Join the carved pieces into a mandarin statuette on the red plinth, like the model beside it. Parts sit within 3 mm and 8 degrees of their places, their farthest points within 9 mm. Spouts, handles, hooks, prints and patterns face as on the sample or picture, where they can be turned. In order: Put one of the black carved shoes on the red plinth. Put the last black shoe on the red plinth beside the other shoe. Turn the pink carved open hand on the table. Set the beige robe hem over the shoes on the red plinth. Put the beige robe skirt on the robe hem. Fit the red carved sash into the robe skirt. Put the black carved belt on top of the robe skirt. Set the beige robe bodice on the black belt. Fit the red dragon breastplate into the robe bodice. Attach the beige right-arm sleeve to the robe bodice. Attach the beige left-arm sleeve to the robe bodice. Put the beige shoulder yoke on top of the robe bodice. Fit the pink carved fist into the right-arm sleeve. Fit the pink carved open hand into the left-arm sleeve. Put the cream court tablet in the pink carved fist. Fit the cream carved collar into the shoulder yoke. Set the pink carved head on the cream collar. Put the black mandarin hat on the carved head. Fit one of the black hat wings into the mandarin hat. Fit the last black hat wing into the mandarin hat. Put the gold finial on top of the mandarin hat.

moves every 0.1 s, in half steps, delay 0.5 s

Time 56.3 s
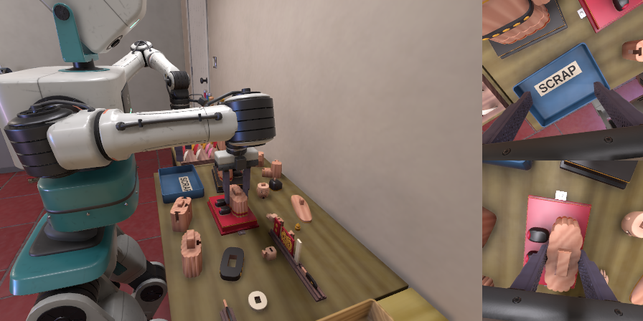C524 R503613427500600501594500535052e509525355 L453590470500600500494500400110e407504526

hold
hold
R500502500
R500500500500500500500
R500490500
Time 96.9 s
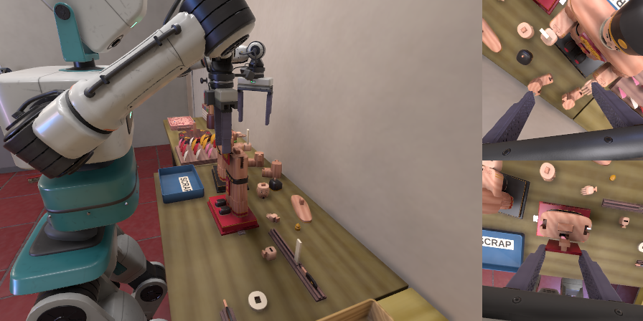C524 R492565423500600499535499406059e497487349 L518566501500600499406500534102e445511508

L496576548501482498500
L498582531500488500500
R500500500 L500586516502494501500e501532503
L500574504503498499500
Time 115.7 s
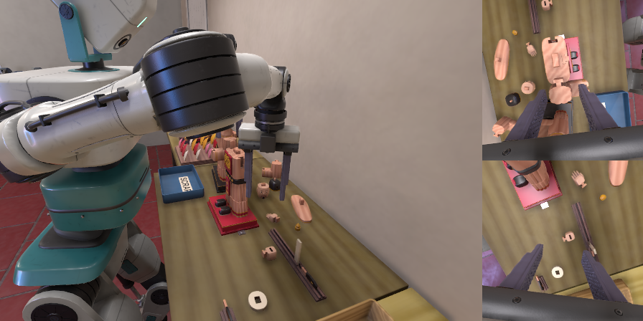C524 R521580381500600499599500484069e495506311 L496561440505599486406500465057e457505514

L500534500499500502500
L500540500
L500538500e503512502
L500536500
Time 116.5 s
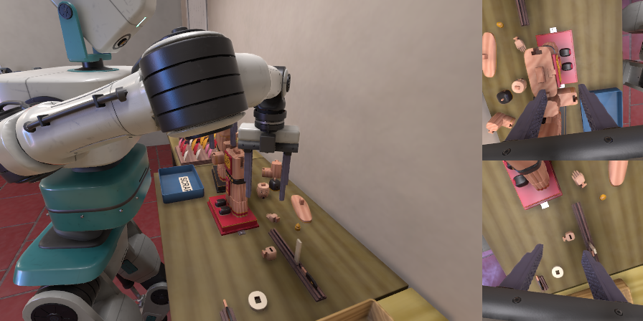C524 R521580381500600500599500484069e495506311 L492568433501600501406502465057e466502503

hold
R511504509504504500496 L496494502
R528512520510508499500 L492484509
R549522539516512496500 L478478527
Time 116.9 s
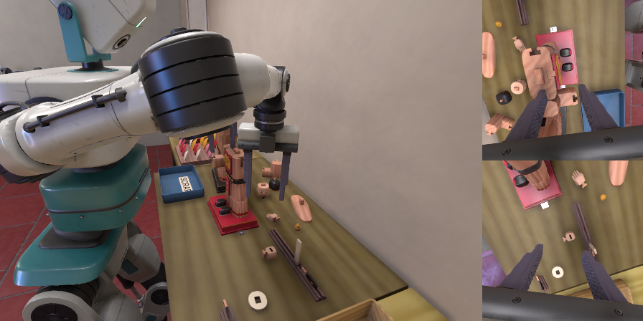C524 R521580381500600500599500484069e495506311 L492570433502600501406502465057e466502503

R566528554522518494500 L464482539
R577534562525522493500 L467488539
R582534565528522491500 L477492524
R585534565529522489500 L490496510
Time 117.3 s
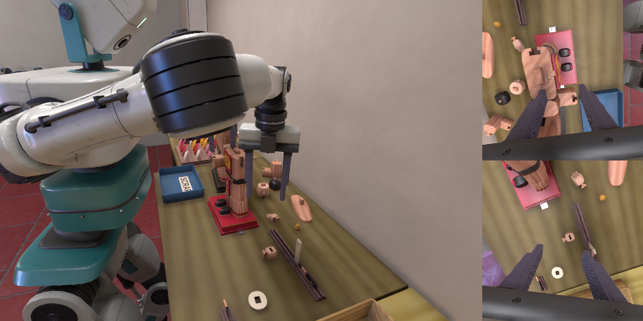C524 R522580381500600501599500483069e495506311 L491570433501600501406501465057e466502504

R588534564528524488500 L496500502
R588534564527524485500
R587534566528524484500e510536531
R584530562525522484500
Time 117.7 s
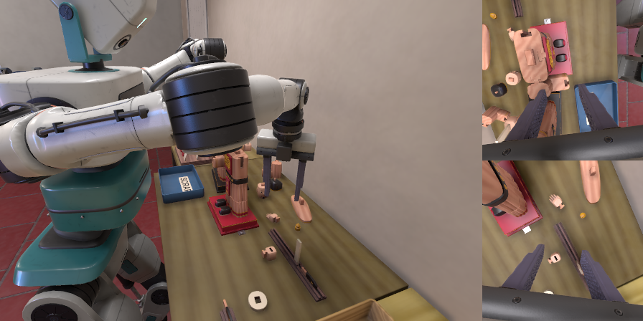C524 R535586392504599515596500471065e498513315 L485566440501600500406501465057e459502510

R578528556522520485500
R560522544517516487500
R538514526512512491500
R519504511506506494500
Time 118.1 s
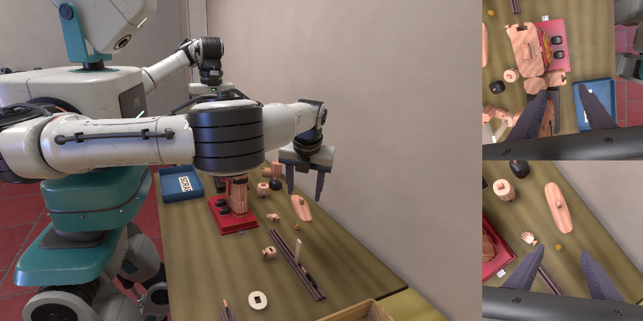C524 R554594406516593533589501455065e502522321 L484565441500600500406500465057e458502512

L500500500
R502500501501500498500
hold
B500500501
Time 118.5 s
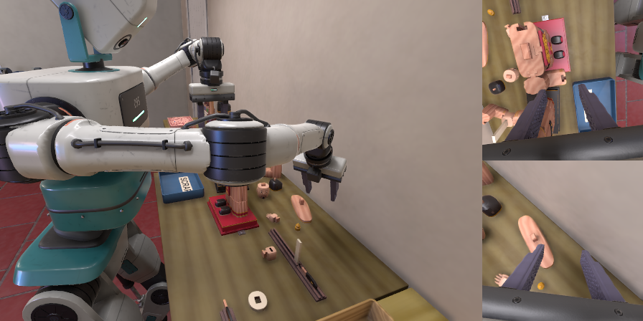C524 R570600417530585543582500443065e503530330 L484565441500600500406500465057e458502512

B500500508
B500500521
R498500503 L499500502 B500500537
B500500550
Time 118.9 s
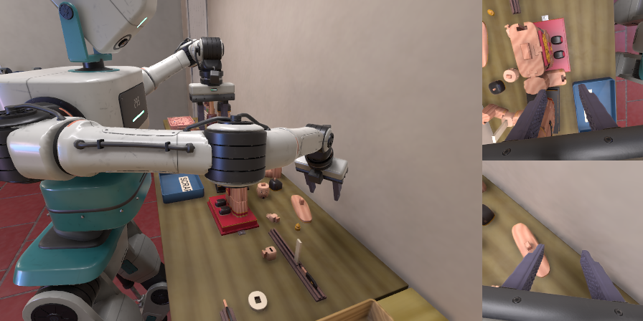C524 R572600419533583545580500440065e503531331 L484565441500600500406500465057e458502512

R498500503 B500500560
L499500502 B500500567
R499498502 B500500571
B500500571
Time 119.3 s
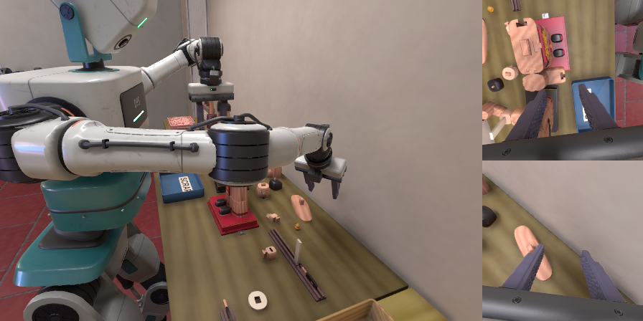C524 R572601423532583546582500443065e505531333 L483565443500600500407500462057e455502513

B499500567
B499500559
R501500498 B500500549
B500500537
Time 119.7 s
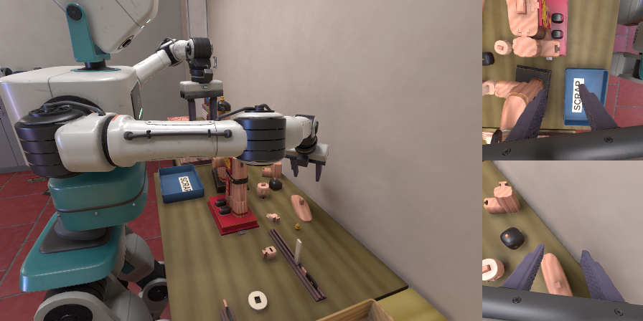C524 R564601452524583551591500458065e514531352 L473565456500600500415500447057e433502520

R503502499 B500500522
R502500497 L501500498
hold
R504500498
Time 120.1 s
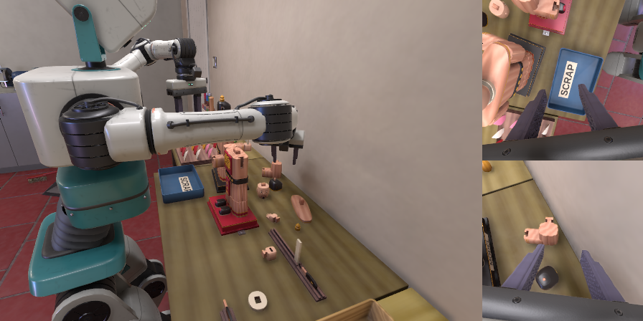C524 R548600483513583554597500477065e520531375 L458565468500600500428500431057e407502523

hold
L500500500
hold
hold
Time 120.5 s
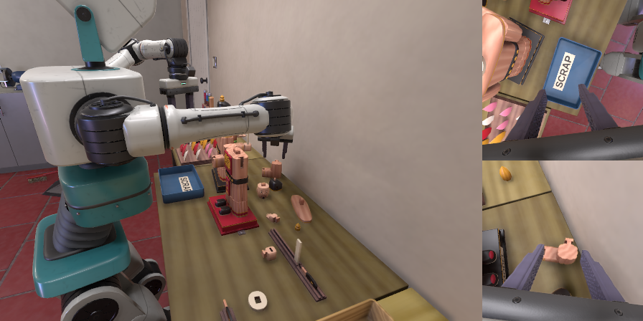C524 R541600493509583555599500485065e522531383 L453565472500600500433500425057e397502522

hold
R507504508
R512508516
R514512520
R513510517
